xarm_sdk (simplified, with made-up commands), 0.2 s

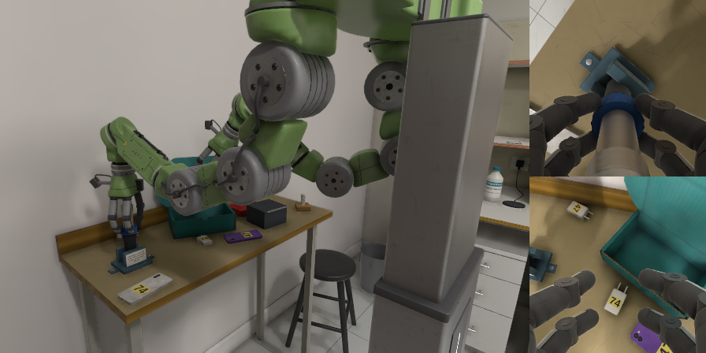R 553 -15 243, 56 15 -82, 26 -97 0, 34, tips 18 -25 147, 18 25 146, -18 25 146, -18 -25 146. L 606 227 120, 0 1 -100, 64 -77 0, 26, tips 18 21 147, 18 -22 147, -18 -21 147, -18 22 147. Base. Camera -245 622 492, 64 -73 -25, -75 -66 2
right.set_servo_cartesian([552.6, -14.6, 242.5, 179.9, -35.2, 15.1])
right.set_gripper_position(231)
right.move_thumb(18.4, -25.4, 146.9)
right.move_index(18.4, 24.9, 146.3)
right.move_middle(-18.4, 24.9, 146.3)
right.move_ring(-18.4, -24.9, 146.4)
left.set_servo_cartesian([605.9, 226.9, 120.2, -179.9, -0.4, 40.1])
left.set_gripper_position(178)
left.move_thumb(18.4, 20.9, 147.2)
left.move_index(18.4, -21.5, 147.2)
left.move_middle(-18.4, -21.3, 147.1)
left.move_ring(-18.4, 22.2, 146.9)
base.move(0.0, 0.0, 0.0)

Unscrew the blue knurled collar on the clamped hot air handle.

right.set_servo_cartesian([552.8, -14.4, 242.4, 179.9, -35.2, 15.1])
right.set_gripper_position(237)
right.move_index(18.4, 25.2, 146.4)
right.move_middle(-18.4, 25.2, 146.4)
right.move_ring(-18.4, -25.2, 146.4)
left.set_servo_cartesian([605.9, 227.0, 120.1, -180.0, -0.2, 40.8])
left.set_gripper_position(49)
left.move_thumb(18.4, -0.2, 138.2)
left.move_index(18.4, 7.5, 134.2)
left.move_middle(-18.4, 7.7, 134.1)
left.move_ring(-18.4, -6.9, 133.9)
base.move(0.1, 0.1, 0.0)
